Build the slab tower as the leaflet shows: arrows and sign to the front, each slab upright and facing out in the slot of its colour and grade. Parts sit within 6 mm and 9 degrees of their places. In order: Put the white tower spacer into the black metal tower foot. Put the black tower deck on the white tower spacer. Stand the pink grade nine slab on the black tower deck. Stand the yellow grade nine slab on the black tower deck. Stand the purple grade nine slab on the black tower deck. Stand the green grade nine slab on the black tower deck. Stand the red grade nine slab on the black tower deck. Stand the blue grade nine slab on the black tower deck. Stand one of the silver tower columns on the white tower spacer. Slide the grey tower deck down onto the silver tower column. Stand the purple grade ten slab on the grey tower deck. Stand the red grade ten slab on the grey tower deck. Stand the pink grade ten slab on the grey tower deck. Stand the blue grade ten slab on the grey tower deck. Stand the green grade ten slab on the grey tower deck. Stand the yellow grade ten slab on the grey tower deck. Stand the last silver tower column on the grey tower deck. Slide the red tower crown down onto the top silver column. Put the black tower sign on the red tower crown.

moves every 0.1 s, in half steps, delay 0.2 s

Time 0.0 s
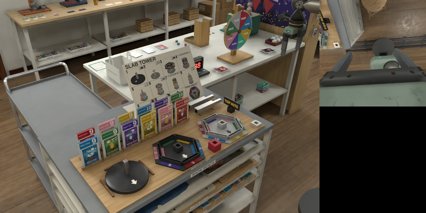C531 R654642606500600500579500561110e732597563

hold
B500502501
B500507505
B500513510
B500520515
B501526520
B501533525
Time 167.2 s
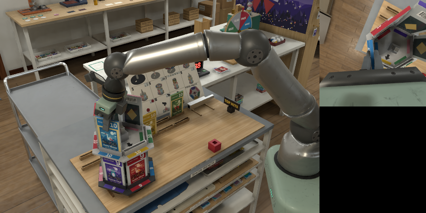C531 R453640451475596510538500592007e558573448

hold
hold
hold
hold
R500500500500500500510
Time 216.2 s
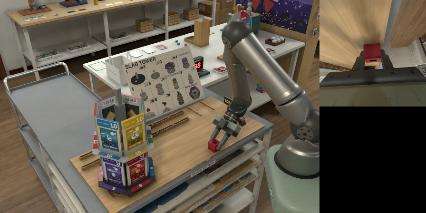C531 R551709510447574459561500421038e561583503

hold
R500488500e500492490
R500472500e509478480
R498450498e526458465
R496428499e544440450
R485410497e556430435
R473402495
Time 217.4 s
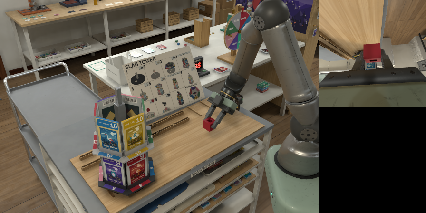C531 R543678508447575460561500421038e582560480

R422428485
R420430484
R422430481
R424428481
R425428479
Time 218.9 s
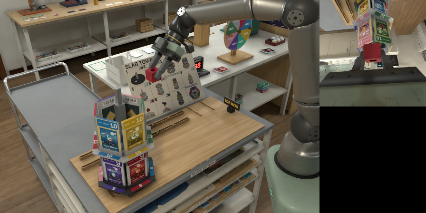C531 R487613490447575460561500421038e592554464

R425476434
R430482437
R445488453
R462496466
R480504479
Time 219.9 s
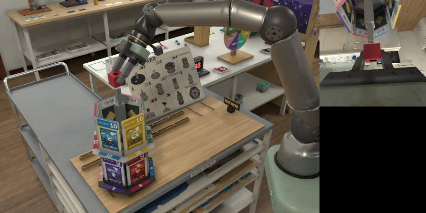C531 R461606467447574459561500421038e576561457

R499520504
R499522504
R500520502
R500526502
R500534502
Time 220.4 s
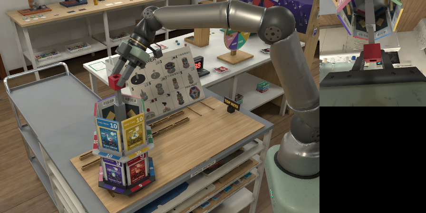C531 R461609468447574459562500421038e575561457

R500538500
R500538500
R500538500
R500536500
R500526500
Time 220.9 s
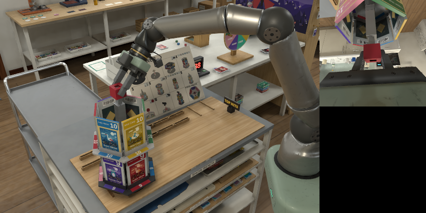C531 R461618468447574459561500421038e574561458

R500516500
hold
hold
hold
hold
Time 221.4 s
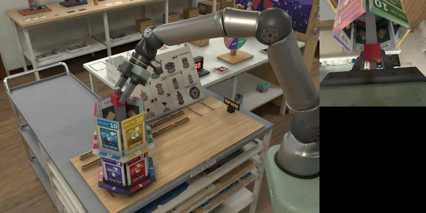C531 R461624468447574459561500421038e573562458

R500502500500500500518
hold
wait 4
R507490505
R514480510
R524468518
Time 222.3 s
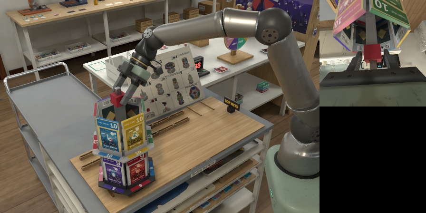C531 R461624468447574459561500421056e573562458

R529462523
R526468522500498500500
R521482517500496500500
R524498520502492500500
R536512530502484500478
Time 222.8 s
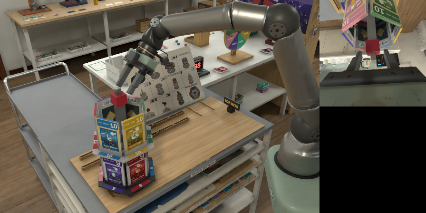C531 R467616473447574459562500421056e579559459

R548526544502476498500
R559534557502470498500
R566538563502466498500
R571540567504466497500
R571540567504466497500
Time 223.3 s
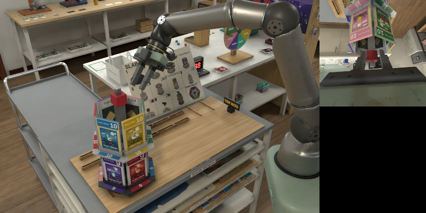C531 R478621483456575451575501434034e579559464

R573542566503464495500
R571544569505464495500
R571542569506466497500e475518531
R571542569506468497500
R569544569508468497500
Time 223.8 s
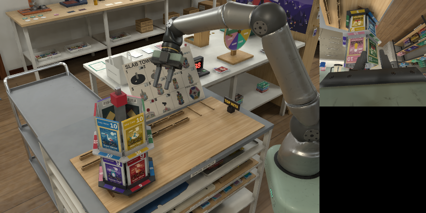C531 R498632501476578442592501462034e575563474

R569546571510470498500
R569546571512472498500
R567550571516476497500
R565552572520480498500
R567552569522480498500
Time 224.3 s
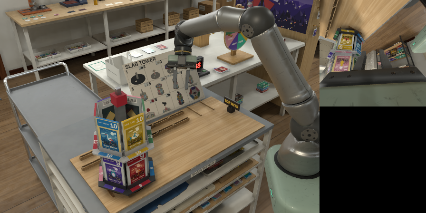C531 R518644521494583444600501490034e570567483

R567550569520478498500
R565548570516478501500
R565548570513478502500
R565548572510478500500
R565546572508476501500
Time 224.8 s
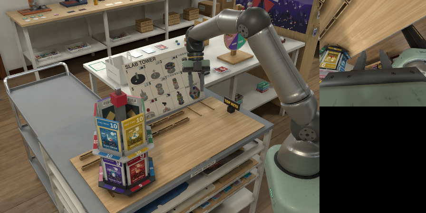C531 R536658540504591459599501511034e570569489

R565544572504476501500
R565544570504478499500e492532546
R563546570504478499500
R563546570502476500500
R565546572502478502500
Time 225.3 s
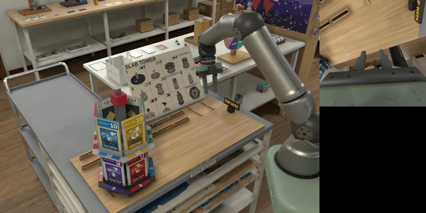C531 R555671560511593466595500532034e569576501

R565546572502478502500
R563544568502478500500
R560544565502478500500
R550538554502482500500
R538530540502488500500
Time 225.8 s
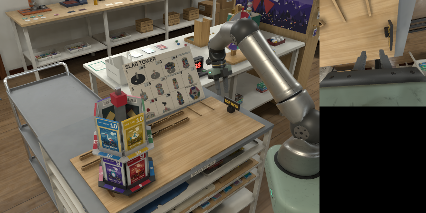C531 R573684579518594470585500552034e571587517

R522522522502492500500
R512514508
R504506501
hold
R500500500
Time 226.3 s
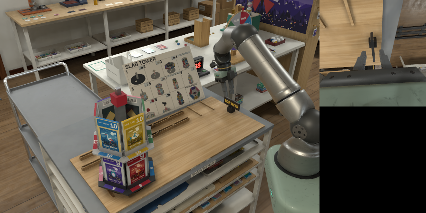C531 R582691589521594473579500561034e574593525

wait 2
R505504493
R510508486
R510518486
R508530488
R510540488
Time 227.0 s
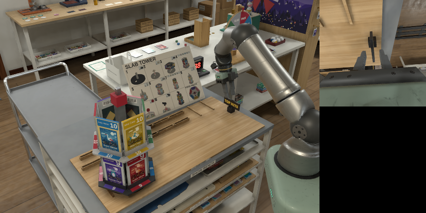C531 R583692587521594473579500561034e574592524

R510542488
R508534490
R505522493
hold
R500502498498500500500
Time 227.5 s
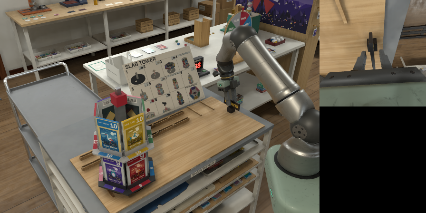C531 R585702584521594473579500561034e573595526

R500500500498500500466
hold
hold
hold
hold
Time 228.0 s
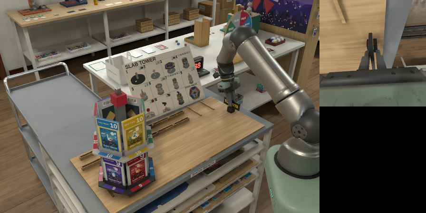C531 R586703584521594473579500561007e573595526

hold
R500488500
R498472500
R495448497500502500500
R490426490500504500500e498462468
R478414478500508500500e496454456
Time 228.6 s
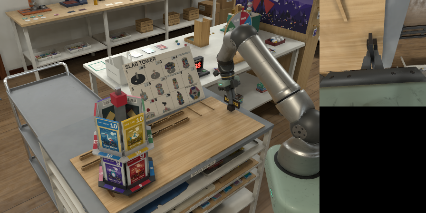C531 R585699584521594473579500561008e574594525

R464410466500512498500
R456414455500516498500
R446420449498518500500
R442428445498520500500
R439432444500520500500
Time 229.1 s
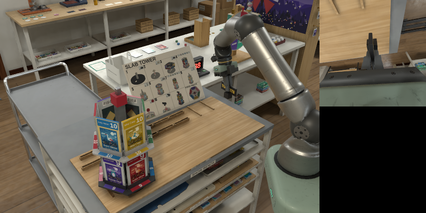C531 R576676575518594471585500552008e574581513

R437436440500520500500
R434438437498522500500
R432442437498524500500
R432444437498522500500
R430446435498522500500
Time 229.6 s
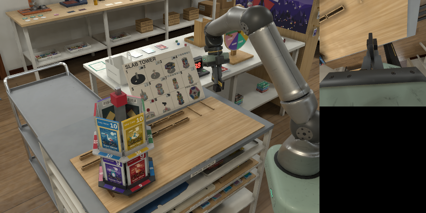C531 R559657558512594468594500534008e574570497

R429448433500524500500
R429450433500524500500
R430450435498522500500
R428450436498522500500
R428448436500524502500
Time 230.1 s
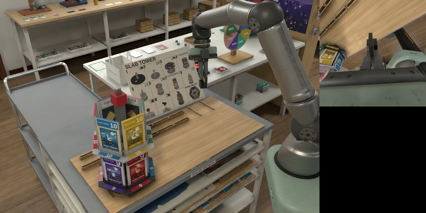C531 R539643540504594466599500512008e577564484

R428450436500524502500
R428450436498524500500
R428448438498524500500
R430444437500522500500
R434440437500524500500
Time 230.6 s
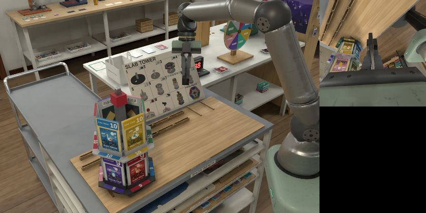C531 R519629522497594466599500489008e579561475

R438438438500526500500
R438442436498526502500
R433448433498528502500e491502473
R429456431500530500500e483506471
R429462429500530500500
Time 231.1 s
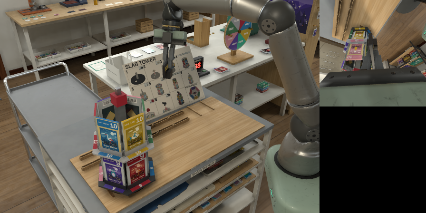C531 R501612505488594468594500466008e579560468

R427466430500532500500
R424470428500532500500
R422474426498532502500
R425474430498530502500
R430478435500528500500
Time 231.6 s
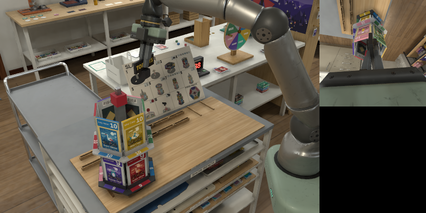C531 R480603485480594473580500440008e572562461

R435484440500526500500
R449490452498522502500
R466496467498516502500
R483504485
R493510495500502500500
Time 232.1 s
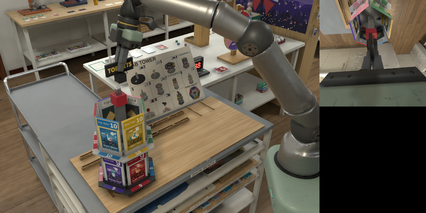C531 R463598469473594478563500422008e562569456

R500508500
hold
R500500500
hold
R500502500
R498510502502500500500
R497518505
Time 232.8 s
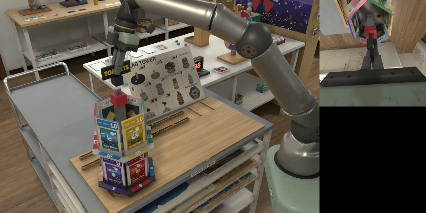C531 R462600468473594479561500421008e561570454

R497520505
R498520502
R500524500
R500528500
R500522500
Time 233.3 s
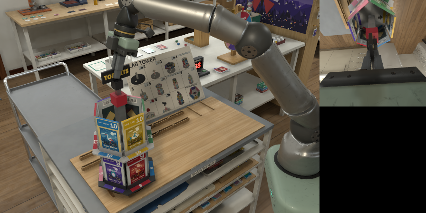C531 R461604469473594479561500421008e561570454

R500512500
R502506500
hold
hold
R498500500
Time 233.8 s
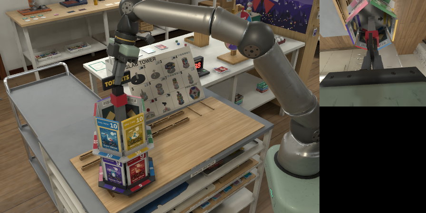C531 R461609469473594479561500421008e562569453

hold
hold
R500500500500500500515
hold
hold
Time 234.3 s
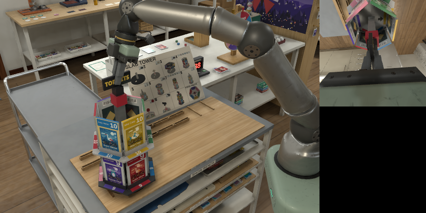C531 R461609469473594479561500421010e562569453

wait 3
R504490501500500500508
R507476505
R512456510
R516446511
R518450509
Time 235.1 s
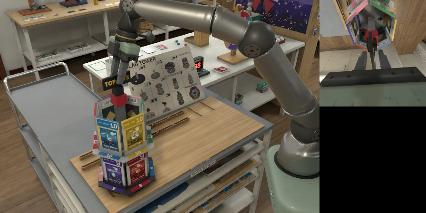C531 R462606469473594479561500421031e562569453

R521460504
R538464495
R560464483500500500530
R581474474
R590490468
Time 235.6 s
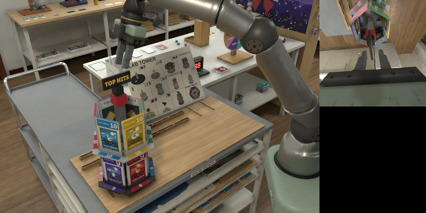C531 R468594471473594479561500421031e566566455

R587500466
R576506472
R554506482
R533502490
R515500495
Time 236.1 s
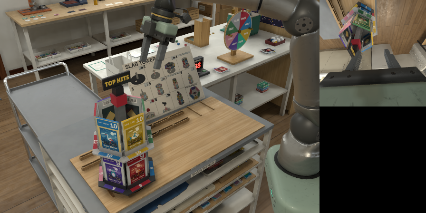C531 R491591462472594479561501421061e593554454

hold
hold
hold
hold
hold
